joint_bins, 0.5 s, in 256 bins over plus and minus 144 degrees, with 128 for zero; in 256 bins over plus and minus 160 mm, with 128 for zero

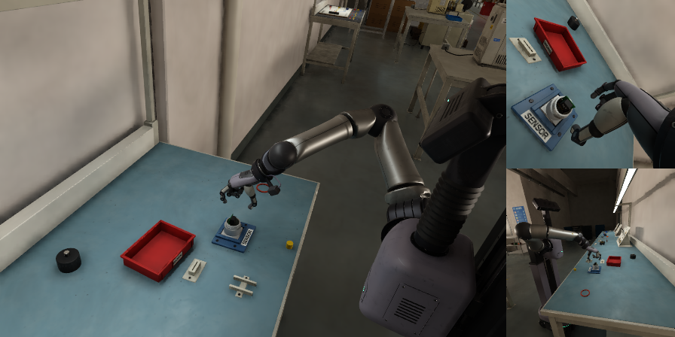R joints 139 46 47 117 -94 -46 55, 504 -90 898, 2 0 -100, 96 28 2, 40, tips 13 3 100, 13 75 100, 5 37 62, -8 33 56. Torso joints 624. Base. Camera 180 600 1515, 33 -77 -54, -89 -44 10

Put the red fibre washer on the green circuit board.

122 141 133 117 151 123 77 106 128 128 128 128 126 126 128 127 128 127 128 128 128 128 128 128
